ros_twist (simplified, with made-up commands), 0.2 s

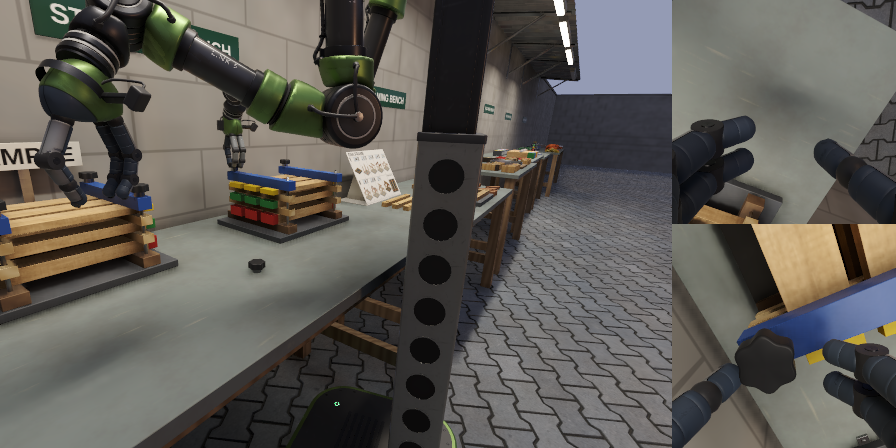R 569 -195 213, 0 0 -100, -83 56 0, 51, tips 0 -35 146, 12 33 146, -12 33 147. L 298 478 257, 0 0 -100, -9 100 0, 37, tips 0 28 145, 12 -26 146, -12 -27 147. Base. Camera -139 798 354, 31 -91 -28, -94 -34 4

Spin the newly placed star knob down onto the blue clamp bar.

right_twist: {linear: {x: -0.129, y: -0.025, z: 0.002}, angular: {x: 0.01, y: 0.01, z: 0.71}}
right_gripper: {position: 0.051}
right_thumb: {thumb_x: 0.000, thumb_y: 0.000, thumb_z: 0.000}
right_index: {index_x: 0.000, index_y: 0.000, index_z: 0.000}
right_middle: {middle_x: 0.000, middle_y: 0.000, middle_z: 0.000}
left_twist: {linear: {x: -0.006, y: -0.006, z: 0.004}, angular: {x: 0.00, y: 0.00, z: 0.00}}
left_gripper: {position: 0.038}
left_thumb: {thumb_x: 0.000, thumb_y: 0.000, thumb_z: 0.000}
left_index: {index_x: 0.000, index_y: 0.000, index_z: 0.000}
left_middle: {middle_x: 0.000, middle_y: 0.000, middle_z: 0.000}
cmd_vel: {linear: {x: 0.000, y: -0.002}, angular: {z: -0.01}}
